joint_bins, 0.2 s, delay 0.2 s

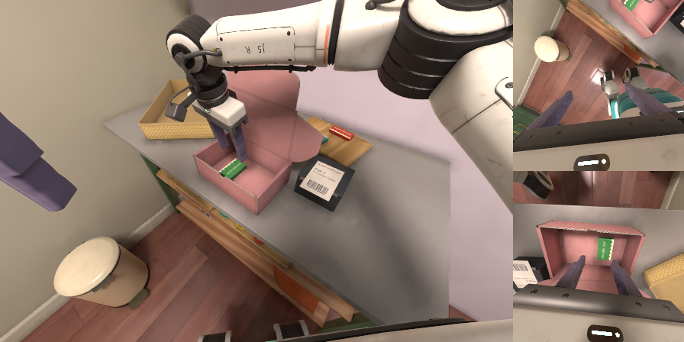R joints 110 -2 -107 66 -77 86 -66, 535 11 111, 17 -15 -97, 75 66 3, 64. L joints 139 54 -85 118 -41 112 -104, 260 220 311, 0 0 -100, 0 -100 0, 128. Torso joints 287. Base. Camera 149 -8 436, 68 -8 -73, -11 -99 0

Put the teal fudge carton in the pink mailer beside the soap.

144 158 135 161 139 133 160 127 128 128 128 128 128 128 128 255 128 128 128 128
